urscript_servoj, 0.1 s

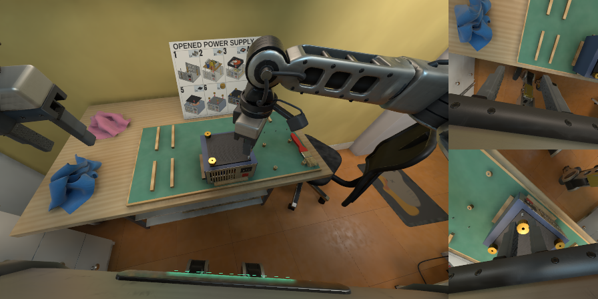R joints 87 26 -84 110 -90 95 -162, 373 -50 150, 0 0 -100, -91 40 0, 19. L joints 102 82 -70 140 107 -106 -107, 281 293 260, 16 3 -99, 23 -97 0, 61. Torso joints 451. Base. Head 3 51. Camera 116 4 457, 62 3 -78, 5 -100 0
servoj([1.5253, 0.4504, -1.4732, 1.9279, -1.5788, 1.6573, -2.8213]) # right
rq_move(212) # right
servoj([1.7856, 1.4393, -1.2186, 2.4354, 1.8730, -1.8539, -1.8751]) # left
rq_move(114) # left
set_torso([0.451])
set_base([0.000, 0.000, 0.0000])
set_head([0.0461, 0.8950])

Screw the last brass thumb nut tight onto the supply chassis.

servoj([1.5227, 0.4557, -1.4771, 1.9380, -1.5906, 1.6520, -2.8174]) # right
rq_move(255) # right
set_head([0.0450, 0.8947])
